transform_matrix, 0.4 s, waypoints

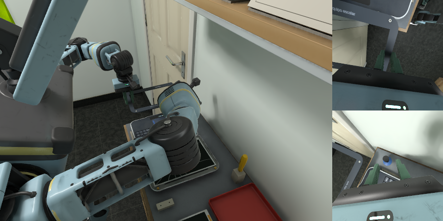R 619 128 94, 52 38 -77, 58 -82 -1, 46. L 369 294 89, 0 0 -100, -100 0 0, 17. Base. Camera 290 -484 663, 24 72 -65, 94 -35 -3
right matrix: 0.628 0.578 0.521 0.619 0.437 -0.816 0.378 0.128 0.643 -0.010 -0.766 0.094; gripper: 0.046
left matrix: 0.002 -1.000 -0.004 0.369 -1.000 -0.002 0.003 0.294 -0.003 0.004 -1.000 0.089; gripper: 0.017
base: 0.000 0.000 0.000

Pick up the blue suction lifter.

right matrix: 0.628 0.571 0.528 0.650 0.427 -0.821 0.380 0.156 0.650 -0.013 -0.760 0.041
left matrix: 0.002 -1.000 -0.003 0.370 -1.000 -0.002 0.002 0.294 -0.002 0.003 -1.000 0.089; gripper: 0.000
